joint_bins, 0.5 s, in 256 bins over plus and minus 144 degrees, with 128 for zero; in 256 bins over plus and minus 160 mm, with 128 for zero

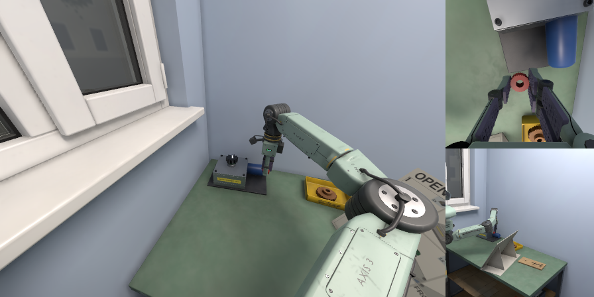R joints 41 103 -81 81 -78 101 -42, 796 4 120, 0 0 -100, 99 -10 0, 28. Torso joints 604. Base. Camera 242 27 537, 82 26 -51, 30 -95 0

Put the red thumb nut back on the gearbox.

118 130 130 120 128 132 81 1 128 128 128 128
